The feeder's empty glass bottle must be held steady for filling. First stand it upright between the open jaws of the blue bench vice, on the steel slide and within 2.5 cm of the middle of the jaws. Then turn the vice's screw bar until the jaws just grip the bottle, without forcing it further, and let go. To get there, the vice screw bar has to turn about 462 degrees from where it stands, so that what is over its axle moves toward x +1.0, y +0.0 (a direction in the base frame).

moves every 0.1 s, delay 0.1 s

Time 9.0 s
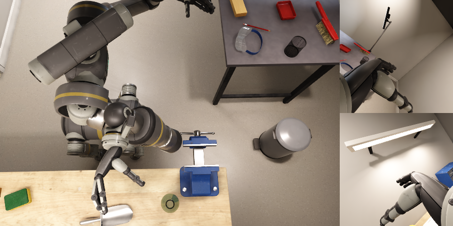C570 R472640251557514419425467442081t513490603i518589604m503590605r489590602l476588586e497714301 L524664407538514409408491461081t513510603i518411604m503411605r489410602l476412586e473723480

hold
Lt506497501i500497499m500499500
Lt531478501i501492497m500492499r500497499
Lt549452489i503479488m500481496r499489496l498496498
Lt544430472i504473481m500470487r497477487l495492494
Lt511424460i504477481m500471483r496474483l492487488
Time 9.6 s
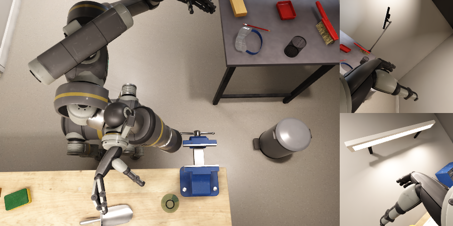C570 R472640251557514419425467442081t513490603i518589604m503590605r489590602l476588586e497714301 L524664407538514409408491461077t541493604i519403601m503402604r489406601l476412585e473723480

Lt489445468i502486486m500484489l492488488
Li501497497m500492493r499492493l495493493
Lt489490495i501498498r499497497
Lt494501504i501506506m500518511r500509507l499501501
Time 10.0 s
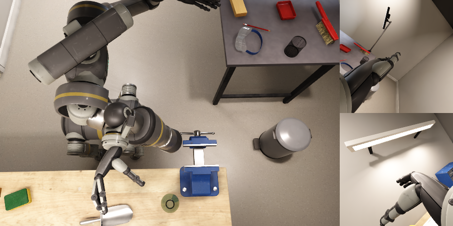C570 R472640251557514419425467442081t513490603i518589604m503590605r489590602l476588586e497714301 L524664407538514409408491461027t554418565i522382584m503375590r486381585l468400576e473723480

Lt492509511i502516513m501566513r503549517l502521511
Lt486514513i502522516m501589482r506583495l509556504
Lt481514510i502516510m501570452r506575460l513566477
Lt485510505i500510505r504541449l510546461
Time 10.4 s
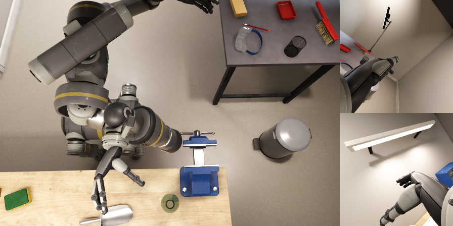C570 R472640251557514419425467442081t513490603i518589604m503590605r489590602l476588586e497714301 L524664407538514409408491461000t543423574i524395596m504436602r488428601l472424588e473723480

Lt491506502i500506502l506515464
Lt497503500m500499494
Lt499502501i500503501m500500498r500500497
R501503498501498501500 L500505497501501499500
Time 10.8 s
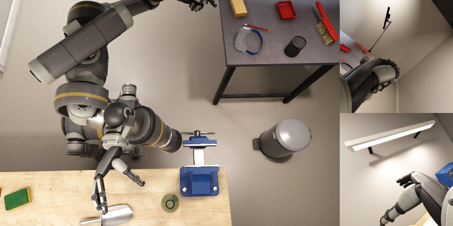C570 R472640251557514419425467442081t513490603i518589604m503590605r489590602l476588586e497714301 L524664407538514409408491461000t528433579i525407601m504467554r492469551l481469548e473723480

R503508494503496503500 L501512492501503498500t500501500r500500499l500500499
R507514489505493506500 L503522485502506496500
R510520484507490508500 L504531479504509494500
R511524481508487510500 L505538475505511493500
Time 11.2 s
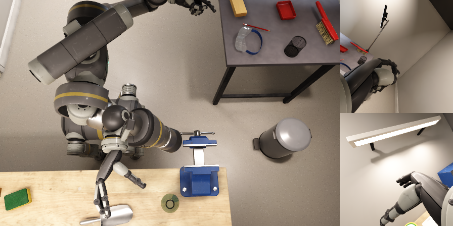C570 R473644249560520423430466437081t513490603i518589604m503590605r489590602l476588586e497714301 L524669403534515407407495465000t527434579i524408602m504467553r492469549l481469546e471727479

R511526480509486511500 L505541473504512493500
R511527480510486511500 L505543472504513492500
R510529482510487511500 L505543472505513492500
R508531485509487510500e503494506 L505543472505512492500
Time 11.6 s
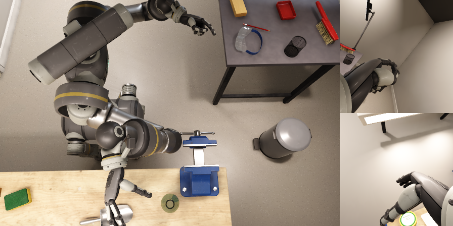C570 R478655241570539440450467420081t513490603i518589604m503590605r489590602l476588586e497714300 L526687392519518404402507482000t527434579i524408602m504467553r492469549l481469546e466740475

R506534488509486510500e507487516 L504542472505512492500
R505537492509486511500e506489513 L504543472505512493500
R502540494509486511500e502495505 L505542472505512493500
R500543496510487511500e502495505 L505543471505512492500
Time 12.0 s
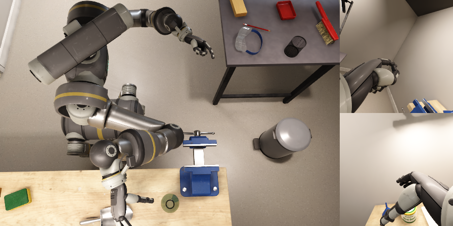C570 R481670237572557461472472408081t513490603i518589604m503590605r489590602l476588586e499711304 L527705380504524403402519500000t527434579i524408602m504467553r492469549l481469546e463747472

R498545500510487511500e501499502 L505542472505512492500
R496547505509486511500e499506499 L505542473505512492500
R494550505509486511500e501501503 L505542472505512492500
R494552506509487511500e504490511 L505542471505512492500
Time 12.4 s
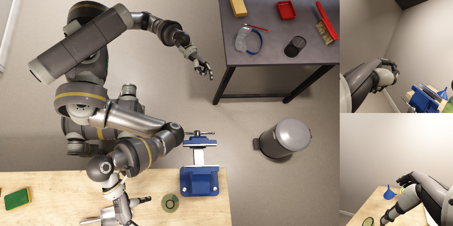C570 R481690238567572484495483402081t513490603i518589604m503590605r489590602l476588586e499711305 L529723368490531405406529519000t527434579i524408602m504467553r492469549l481469546e465748469

R496552508509487510500e506485514 L504542472505512492500
R502552508508489509500e506485519 L505541473505512492500
R509550506506492507500e505488524 L504538473505512492500
R512541506503495505500e503500523 L503531478504509493500
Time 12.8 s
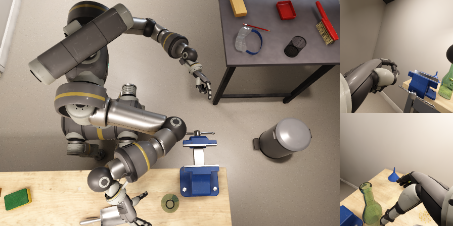C570 R479712241558582506515496401081t513490603i518589604m503590605r489590602l476588586e501706310 L531741356478539411415538538000t527434579i524408602m504467553r492469549l481469546e469752459

R512529504e501509518 L502522485503506495500
R508516502 L501512492502504498500
R504506501 L501504497
L500501500
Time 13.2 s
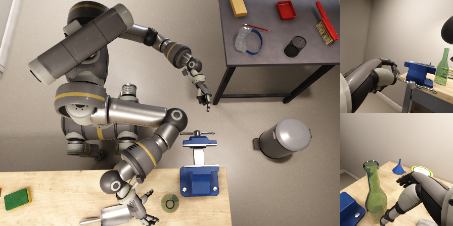C570 R484726243554584511520500402081t513490603i518589604m503590605r489590602l476588586e502707318 L531752349471544415423541548000t527434579i524408602m504467553r492469549l481469546e470756449

hold
hold
hold
R504507499
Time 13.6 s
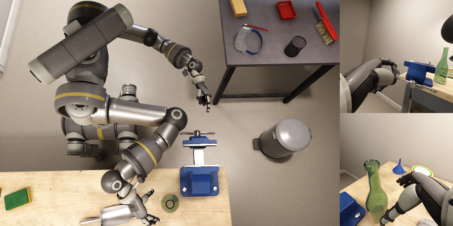C570 R484726243554584510519500402081t513490603i518589604m503590605r489590602l476588586e502708319 L531752349471545415423541548000t527434579i524408602m504467553r492469549l481469546e470756449

R510515499501500500500
R517524500e498518515
R521530501e494534519
R522533502e489545520
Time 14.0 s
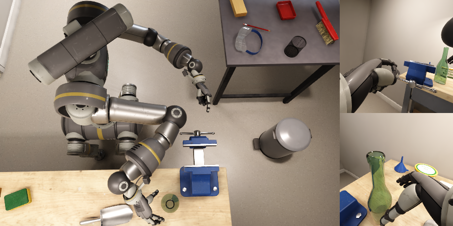C570 R489733243554584511519501402081t513490603i518589604m503590605r489590602l476588586e502711322 L531752349471545415423541548000t527434579i524408602m504467553r492469549l481469546e470756449

R520532503e485546519
R516525503e485538515
R511517502e487528510
R506509501e492516505
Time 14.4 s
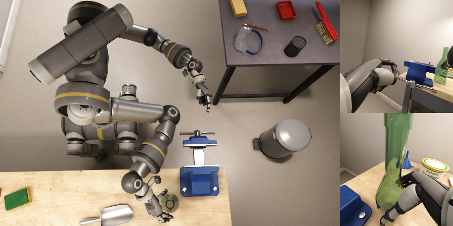C570 R497745244554584511519501402081t513490603i518589604m503590605r489590602l476588586e496729330 L531752349471545415423541548000t527434579i524408602m504467553r492469549l481469546e470756449

hold
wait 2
Rt500503501i500497501m500497500r500497500l500498501
Rt500505501i500495501m500495500r500495500l500497502
Rm500495500r500495500
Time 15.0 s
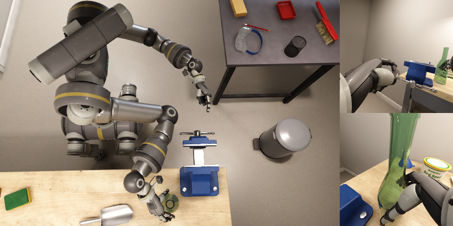C570 R498747244554584511519501402081t513490603i518589604m503589605r489589602l476587586e494733331 L531752349471545415423541548000t527434579i524408602m504467553r492469549l481469546e470756449

Rt500499500i500495500m500495500r500495500
Ri500495500m500495500r500495500l500497502
Ri500495500m500495500r500495500l500496502
Ri500495500m500495500r500495500
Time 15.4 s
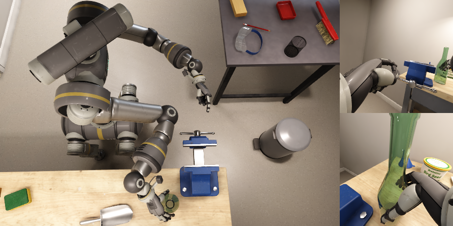C570 R498747244554584511519501402078t513492604i518581605m503583605r490583602l476584588e494733331 L531752349471545415423541548000t527434579i524408602m504467553r492469549l481469546e470756449

Ri500495500m500495500r500495500l500497501
Ri500495500m500495500r500495500l501497501
Ri500501500m500495500r500495500
Ri500501500m500495500r500495500l500497501
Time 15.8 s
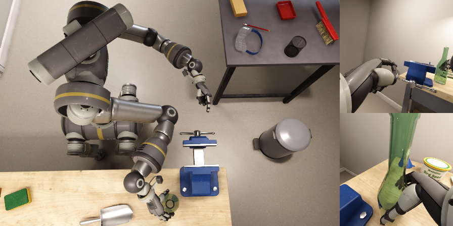C570 R498747244554584511519501402073t513490604i518576605m503577605r490576602l477580590e494733331 L531752349471545415423541548000t527434579i524408602m504467553r492469549l481469546e470756449

Rt500504501i500499500m499500500r500495500l500494502
Rt500516503i500492500m500498500l500493502
Rt500528503i500486500m500495499l500495501
Rt501535501i500483499m501491499
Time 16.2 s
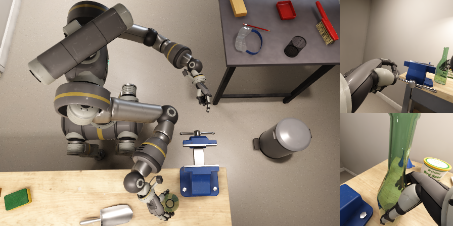C570 R498747244554584511519501402070t513493604i518576605m503575605r490571602l477574592e494733331 L531752349471545415423541548000t527434579i524408602m504467553r492469549l481469546e470756449

Rt501531501i499482499m501490499r500495500
R500495500t501530500i499481499m500488499l500499500e499502498
R500486500e498505494
R501472501r501495499e497508488
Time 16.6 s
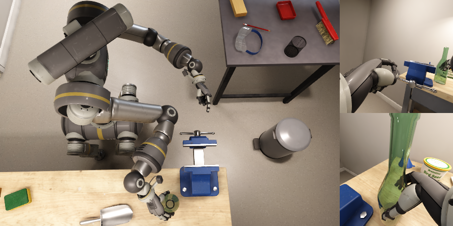C570 R498746244553584511519501402066t512497605i518576605m503575605r489570602l477571592e494734331 L531752349471545415423541548000t527434579i524408602m504467553r492469549l481469546e470756449

R501458502e495510480
R501450503e502496477
R501446503e511477479
R504446507500499499500
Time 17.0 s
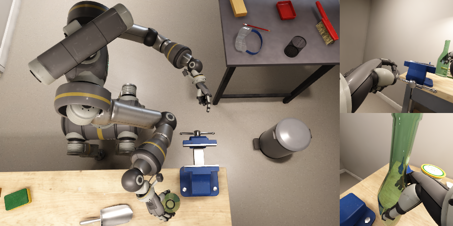C570 R498731245553584511519500402065t513497605i518575605m503575605r489570602l477571592e493736324 L531752349471545415423541548000t527434579i524408602m504467553r492469549l481469546e470756449

R508449513500498500500
R515462523500496500500
R524481535500495500500e498507518
R530495545500493500500e489528521
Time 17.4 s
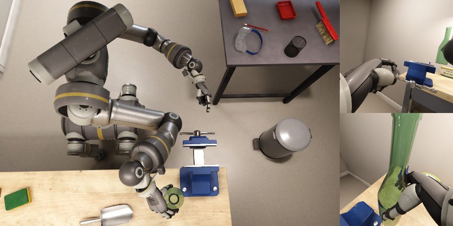C570 R502711250553584512522500402065t513497605i518575605m503575605r489570602l477571592e498724321 L531752349471545415423541548000t527434579i524408602m504467553r492469549l481469546e470756449

R531501547500493500500e487530522
R531500546500492499500e489522526
R531500547500492499500e489517526
R529499545501493500500e489515522
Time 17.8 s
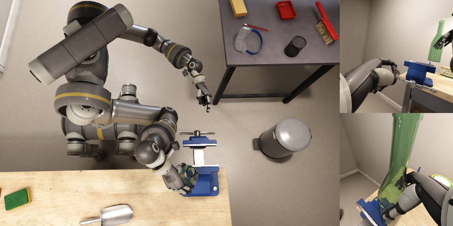C570 R515710270552584517532500405065t513497605i518575605m503575605r489570602l477571592e493735331 L531752349471545415423541548000t527434579i524408602m504467553r492469549l481469546e470756449

R527500541501494500500e490513517
R522500533500495500500e492510512
R516500524500496500500e495508507
R509499514e497504503
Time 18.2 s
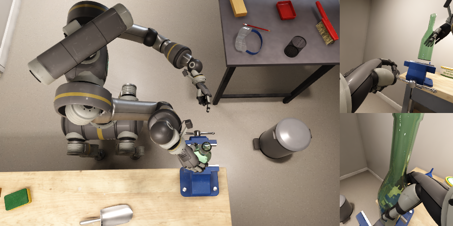C570 R526710287550584522540500408065t513497605i518575605m503575606r490570602l477571592e489741339 L531752349471545415423541548000t527434579i524408602m504467553r492469549l481469546e470756449

hold
hold
R500499499500499499500
R500499500t500529500m502489498r500495500
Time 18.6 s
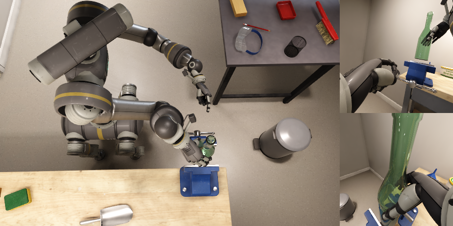C570 R529710291549584523542500409065t513497605i518575605m503575605r490570602l477571592e488742340 L531752349471545415423541548000t527434579i524408602m504467553r492469549l481469546e470756449

R499499500500500500500
R499502500e499504497
R500508499500500501500e494512492
R500516498e488519490
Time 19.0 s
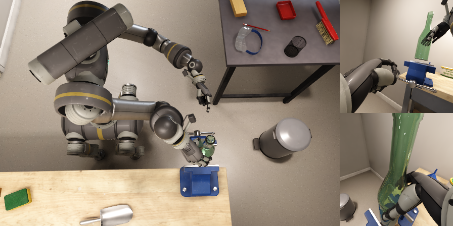C570 R529711291550584523542500409065t512497605i518575605m504575605r489569602l477571592e488743339 L531752349471545415423541548000t527434579i524408602m504467553r492469549l481469546e470756449

R499522498e483525491
R499526500e479528492
R500527500e476528491
R499525499e476525490
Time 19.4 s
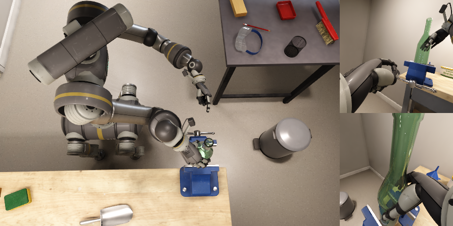C570 R529720291549584523542501409065t512497605i518575605m504575605r489569602l477571592e481752336 L531752349471545415423541548000t527434579i524408602m504467553r492469549l481469546e470756449

R499521500e478522489
R500516500e482517489
R500511500t502529501i498481499e487512491
R499506500e492507495
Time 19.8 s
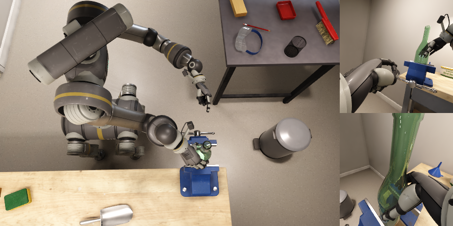C570 R529730291549584523542500409065t512497605i518575605m504575605r489569602l477571592e472762331 L531752349471545415423541548000t527434579i524408602m504467553r492469549l481469546e470756449

Re497503498
hold
R500501500
hold
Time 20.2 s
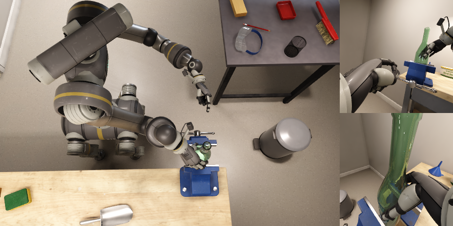C570 R529731291549584523542500409066t513496605i517575606m504574605r489569602l477571592e469763330 L531752349471545415423541548000t527434579i524408602m504467553r492469549l481469546e470756449

R500501500t500515502i499491500m500495500r500499500 L500501498499500499500
R500501500500500500500t499500500i500500501m500500501r500501500 L501505495498500499500
Rt500499500i500501500m500501500l500501500 L501509491497500500500
Rr500501500e498503494 L501513487496500500500
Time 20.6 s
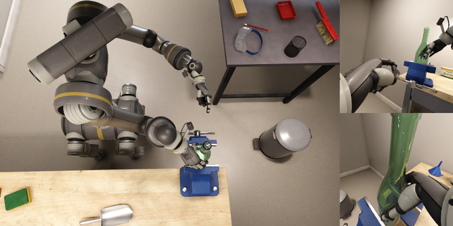C570 R529731291549584523542500409069t513494605i518576606m504575606r489570602l477571592e469763330 L531753347471543414423543547000t527434579i524408602m504467553r492469549l481469546e469757448

R500501500i500501499m500501499r500501500l500502500 L502516484495500500500
Rt500501500i500501500m500501500r500502500l500502500e497503490 L502519482494500499500
R498497500t499498499i500505500m500506500r500505500l500503500 L502519481493500499500
R494491498t499496499i500510500m500513500r500512500l500508498 L501518480494499500500
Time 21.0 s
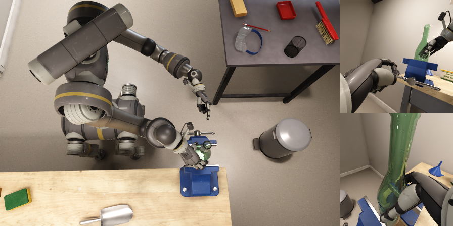C570 R528731291549584523542500409072t514493604i518578605m504577605r489571602l477573592e469764327 L532760341471536411423547544000t527434579i524408602m504467553r492469549l481469546e467762438

R490482496t499496499m500513500r500514500l500511496e514489498 L502514481495499500500
R486473493i500507499m500508500r500513500l501509496e530474524 L501510483497500500500
R481467491r500509500l500507496e544453549 L501506483498500500500
R478463491l500506497e549435554 L501504484
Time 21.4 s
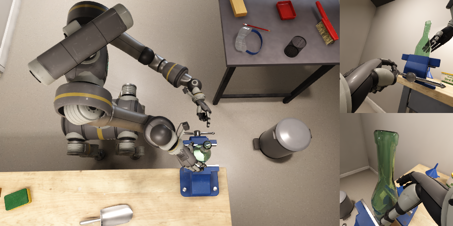C570 R524723288550584523542500409081t513489603i518589604m504590605r489587602l477583588e475759329 L533765332472530409423549541000t527434579i524408602m504467553r492469549l481469546e464765427

R478464491e542431539 L501502484499500500500
R480468491e531438523 L501501484
R484474493e521452512 L500500485
R489481495e513466506 L500499488
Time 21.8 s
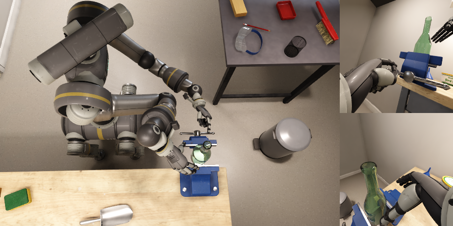C570 R515708285550584524542500409081t513489603i518588605m504590605r489590602l477588586e492732346 L533766326472529409423550540000t527434579i524408602m504467553r492469549l481469546e465765420

R494489497e507481503 L500500492
hold
hold
R500499500
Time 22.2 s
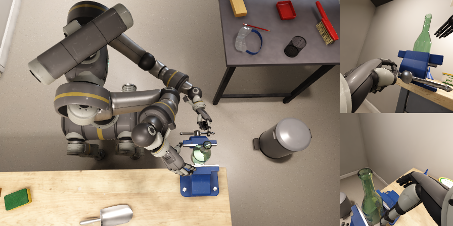C570 R512704284549584523542500409081t513489603i518588605m504590605r489590602l477588586e496723347 L533766323472529409423550540000t527434579i524408602m504467553r492469549l481469546e466764417

hold
L501502501
L502508502
L503513502e503498500
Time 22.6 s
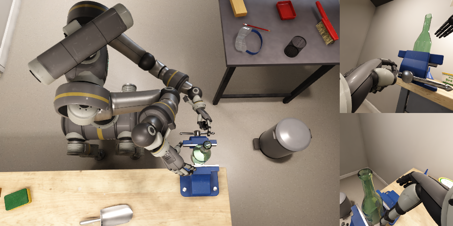C570 R512704284549584523542500409081t513489603i518588605m504590605r489590602l477588586e496722347 L533767323472529409423550540000t527434579i524408602m504467553r492469549l481469546e466764417

L502516501e504497501
L499519501e502499501
L493527500e497503499
L486531500i497502501e492506502
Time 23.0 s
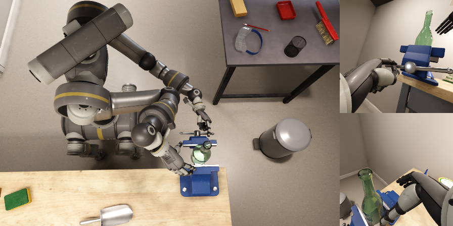C570 R512704284549584523542500409081t513489603i518588605m504590605r489590602l477588586e496722347 L533773323472529409424551540000t527434579i527404600m504467553r492469549l481469546e467763417

L477531499i496503502e485511505
L469525499i496505503
L463516498i496508504
L460504498i497510505
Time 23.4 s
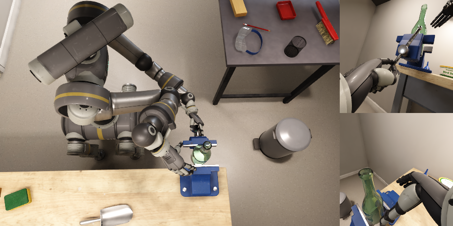C570 R513704284549584523542500409081t513489603i518588605m504590605r489590602l477588586e496723347 L524784323472529408423550539000t527434579i524398597m504467553r492469549l481469546e461767419

L460493498i499511505
L463483497i500512505e486506524
L469474497i503512505e496500526
L478466497i504513505
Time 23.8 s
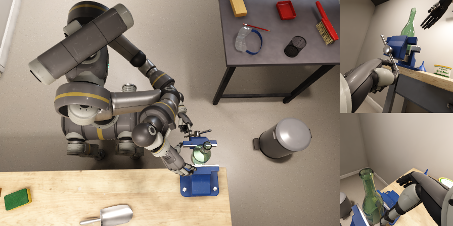C570 R513704284549584523542500409081t513489603i518588605m504590605r489590602l477588586e496722347 L510780323472529409422549539000t527434579i518404600m504467553r492469549l481469546e453772427

L489461498i505511504
L500460498i506507502
L511462498i505505501
L521468499i504500500
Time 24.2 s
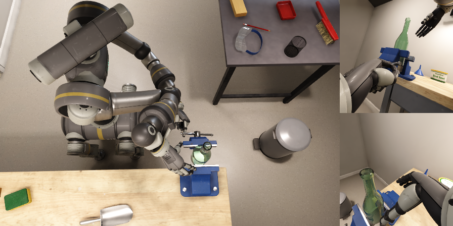C570 R512704284549584523542500409081t513489603i518588605m504590605r489590602l477588586e496722347 L507765322472529409423549540000t527434579i521420606m504467553r492469549l481469546e459768436

R500501500 L530475500i505497499e525482496
L535486500i504492498e519488489
L539496500i503489498
L539508501i503487497
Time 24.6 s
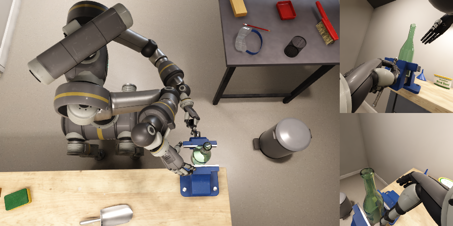C570 R512704284549584523542500409081t513489603i518588605m504590605r489590602l477588586e496722347 L519756322471529409423550540000t528435579i525424606m504467553r492469549l481469546e469761435

L537519501i502486497
L529529500i500487496
L521536500i499487496
L511540500i497488496
